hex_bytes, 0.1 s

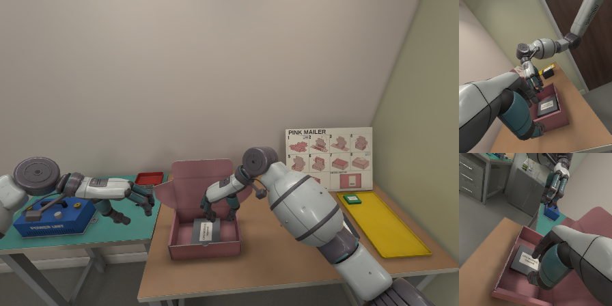R -28 557 479, 0 100 1, -100 0 6, 34, tips 21 31 153, 30 86 155, 6 86 154. L -279 486 425, 34 94 10, -90 35 -25, 50, tips 21 -23 153, 30 -93 154, 6 -93 155. Base. Head 9 32. Camera 686, 0 53 85, 100 0 0

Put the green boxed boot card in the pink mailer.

7FB6DE7D58007F98A68A78007CA80080083080280082380080080080080080080094C800800800800800800800800800800800800800800
